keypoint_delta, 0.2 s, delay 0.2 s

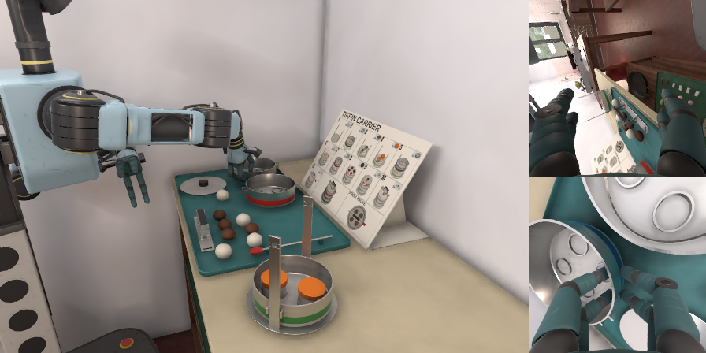R -80 485 1187, 14 95 28, -43 31 -85, 7, tips 19 -13 129, 19 10 129, -19 11 129, -19 -11 129. L -373 416 945, 38 42 -82, -1 89 45, 112, tips 19 66 131, 19 -66 131, -19 -66 131, -19 66 131. Base. Camera 523, 0 38 93, 100 1 0

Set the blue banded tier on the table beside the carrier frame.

R500502500503499504499502496t500501502i500501502m500500502r500499502 Lm500500500
